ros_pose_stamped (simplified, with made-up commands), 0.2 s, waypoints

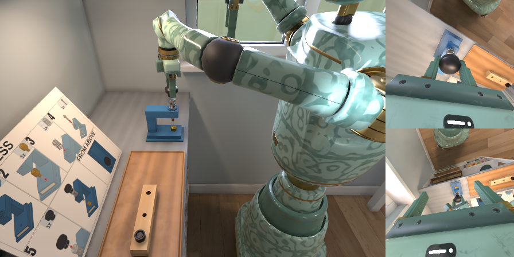R 340 -86 407, 0 0 -100, 0 100 0, 110. L 524 -77 198, 1 1 -100, -33 94 0, 44. Base. Camera 398 641 589, 5 -79 -61, -100 -7 1
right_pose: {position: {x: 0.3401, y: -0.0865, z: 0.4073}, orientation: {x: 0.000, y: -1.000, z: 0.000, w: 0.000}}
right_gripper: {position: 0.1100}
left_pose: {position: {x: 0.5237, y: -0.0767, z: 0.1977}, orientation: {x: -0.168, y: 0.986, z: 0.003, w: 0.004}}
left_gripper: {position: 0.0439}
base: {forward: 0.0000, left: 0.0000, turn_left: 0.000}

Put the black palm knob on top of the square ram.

right_pose: {position: {x: 0.3407, y: -0.0866, z: 0.4077}, orientation: {x: 0.000, y: -1.000, z: 0.000, w: 0.000}}
left_pose: {position: {x: 0.5219, y: -0.0788, z: 0.1957}, orientation: {x: -0.167, y: 0.986, z: 0.002, w: 0.003}}
left_gripper: {position: 0.0344}
base: {forward: 0.0000, left: 0.0002, turn_left: -0.001}
